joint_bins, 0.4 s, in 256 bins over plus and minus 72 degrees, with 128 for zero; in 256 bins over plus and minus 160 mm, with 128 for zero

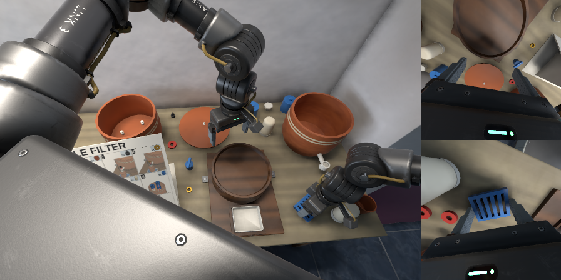R joints 80 23 -124 105 -55 -18 107, 422 -193 20, 0 0 -100, -88 48 0, 77. L joints 103 16 -121 112 -60 2 54, 460 131 192, 0 0 -100, -77 64 0, 102. Torso joints 735. Base. Head 26 57. Camera 113 30 717, 49 23 -84, 43 -90 0

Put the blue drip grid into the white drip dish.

135 125 130 140 121 129 127 170 128 128 128 128 128 128 128 237 128 128 128 128 128 128
